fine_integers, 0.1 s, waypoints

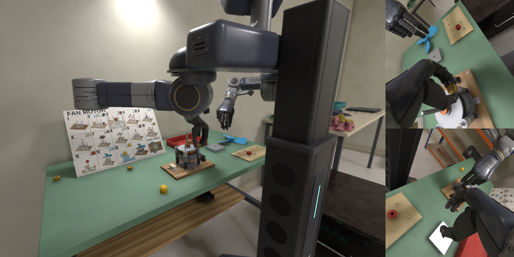R 319 -194 152, 0 0 -100, -34 94 0, 40, tips 15 19 124, 24 74 125, 6 74 125, -10 41 66, -21 39 59. L 282 29 114, 4 12 -99, -16 98 11, 17, tips 15 -29 124, 24 -61 126, 6 -60 125, -10 -40 63, -21 -39 57. Base. Camera -312 503 388, 78 -58 -26, -60 -80 -2
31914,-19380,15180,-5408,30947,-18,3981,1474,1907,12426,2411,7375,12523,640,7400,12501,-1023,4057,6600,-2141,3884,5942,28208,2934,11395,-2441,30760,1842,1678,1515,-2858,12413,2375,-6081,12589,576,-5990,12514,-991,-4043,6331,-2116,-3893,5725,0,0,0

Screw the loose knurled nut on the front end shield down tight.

31916,-19434,15131,-5625,30882,-2,3937,1489,2006,12430,2408,7381,12521,637,7406,12498,-1037,4072,6409,-2059,3898,5956,28177,2922,11335,8379,29348,1344,178,1684,-4737,11808,2185,-4903,12189,583,-5088,12117,-986,-4042,5906,-2086,-3945,5369,-23,29,8
